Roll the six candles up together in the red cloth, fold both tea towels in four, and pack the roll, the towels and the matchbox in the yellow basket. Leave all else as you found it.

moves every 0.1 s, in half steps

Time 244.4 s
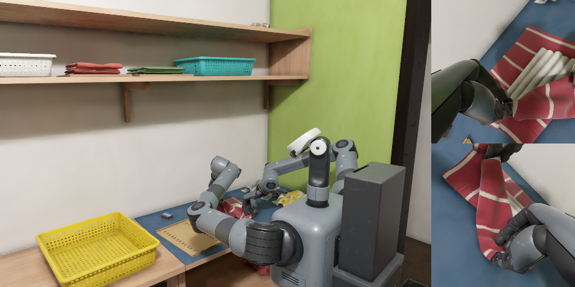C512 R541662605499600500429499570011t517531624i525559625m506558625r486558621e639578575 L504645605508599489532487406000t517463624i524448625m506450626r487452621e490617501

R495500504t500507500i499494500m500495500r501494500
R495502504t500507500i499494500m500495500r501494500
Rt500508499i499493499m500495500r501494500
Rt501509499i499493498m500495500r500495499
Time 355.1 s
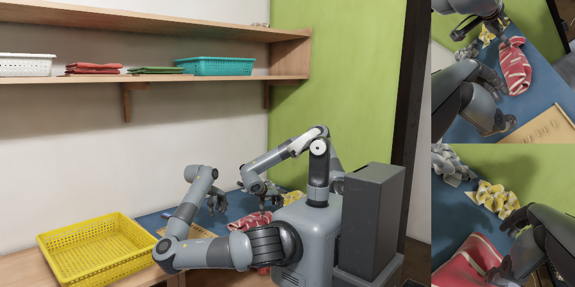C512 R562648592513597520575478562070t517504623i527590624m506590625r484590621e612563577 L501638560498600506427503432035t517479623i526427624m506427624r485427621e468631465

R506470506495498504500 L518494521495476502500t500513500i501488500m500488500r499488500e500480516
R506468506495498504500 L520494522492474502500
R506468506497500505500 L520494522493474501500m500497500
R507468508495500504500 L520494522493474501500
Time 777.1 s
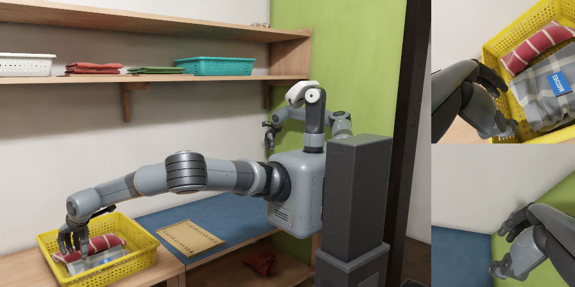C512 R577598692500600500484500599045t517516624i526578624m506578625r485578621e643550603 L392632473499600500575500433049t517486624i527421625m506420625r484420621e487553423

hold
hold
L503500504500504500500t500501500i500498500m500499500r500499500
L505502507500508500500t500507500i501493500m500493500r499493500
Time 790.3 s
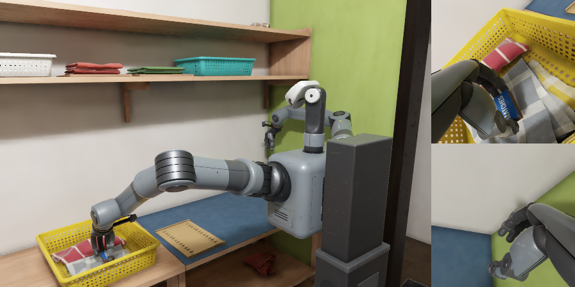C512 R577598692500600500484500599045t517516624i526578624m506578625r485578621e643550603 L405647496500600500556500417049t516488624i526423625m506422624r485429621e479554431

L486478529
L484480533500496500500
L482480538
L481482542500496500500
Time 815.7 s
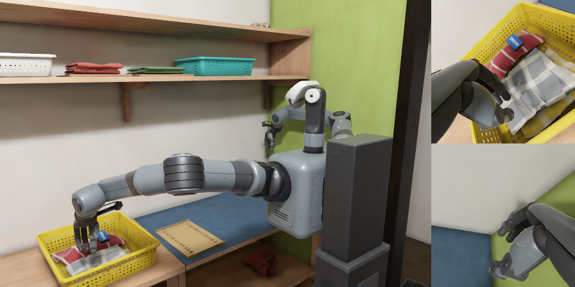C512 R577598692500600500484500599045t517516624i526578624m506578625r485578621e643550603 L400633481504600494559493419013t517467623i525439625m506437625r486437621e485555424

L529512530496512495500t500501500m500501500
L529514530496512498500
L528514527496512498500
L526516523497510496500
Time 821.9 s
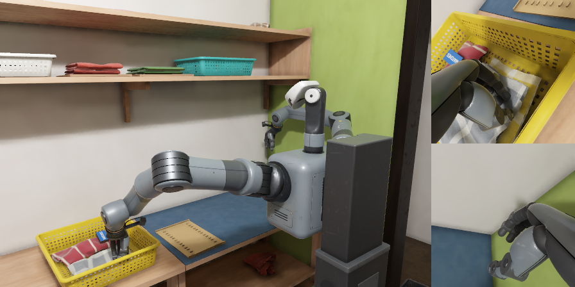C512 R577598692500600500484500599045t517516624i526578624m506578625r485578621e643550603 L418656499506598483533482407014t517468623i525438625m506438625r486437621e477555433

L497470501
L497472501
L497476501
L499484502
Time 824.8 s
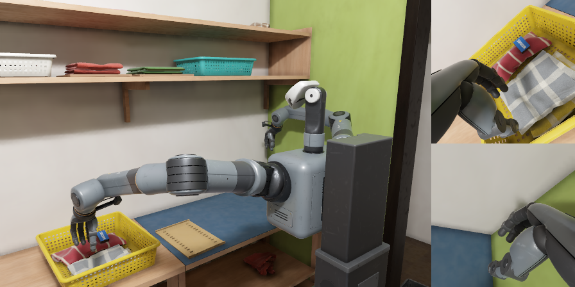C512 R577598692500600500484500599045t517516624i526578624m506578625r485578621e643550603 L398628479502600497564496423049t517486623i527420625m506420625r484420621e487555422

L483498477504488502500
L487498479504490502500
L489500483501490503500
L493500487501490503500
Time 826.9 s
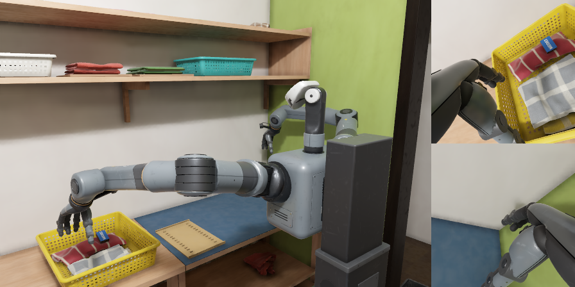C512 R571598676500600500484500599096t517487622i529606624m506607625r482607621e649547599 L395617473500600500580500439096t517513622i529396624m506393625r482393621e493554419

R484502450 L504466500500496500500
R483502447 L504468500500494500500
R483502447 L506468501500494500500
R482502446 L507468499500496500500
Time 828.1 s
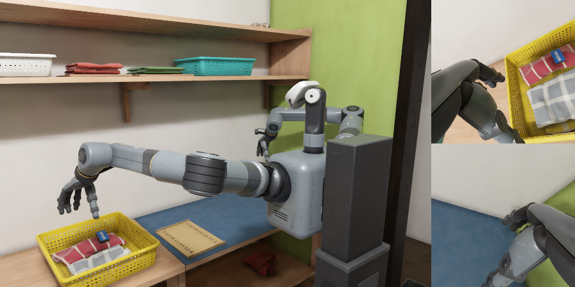C512 R561600643500600500481500598096t517487622i529606624m506607625r482607621e653544596 L399598473500600499586500449096t517513622i529396624m506393625r482393621e498552416

R492502468498498499500 L506484501
R493502476498498499500 L504488500500496500500
R495502484500498500500 L502492501500494500500e501504498
R497502489500498500500 L502496501500494500500e498506499
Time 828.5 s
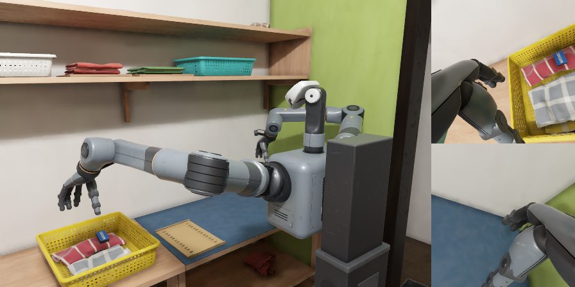C512 R559600637500600500479500598096t517487622i529606624m506607625r482607621e653543596 L400595473500600500588500453096t517513622i529396624m506393625r482393621e499552416

hold
L500498500
hold
hold
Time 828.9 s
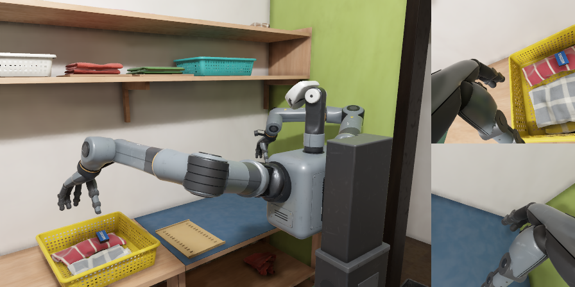C512 R559601636500600500479500598096t517487622i529606624m506607625r482607621e653543596 L400594473500600500589500454096t517513622i529396624m506393625r482393621e499552416

hold
hold
hold
hold
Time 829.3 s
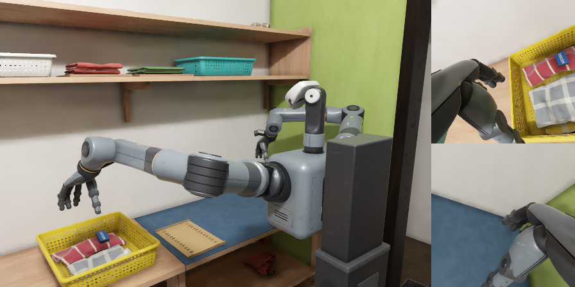C512 R559601636500600500479500598096t517487622i529606624m506607625r482607621e653543596 L400594474500600500589500454096t517513622i529396624m506393625r482393621e499552416

hold
hold
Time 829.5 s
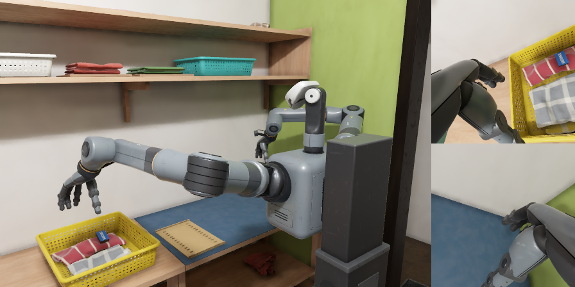C512 R559601636500600500479500598096t517487622i529606624m506607625r482607621e653543596 L400594474500600500589500454096t517513622i529396624m506393625r482393621e499552416

hold
hold
hold
hold
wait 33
done
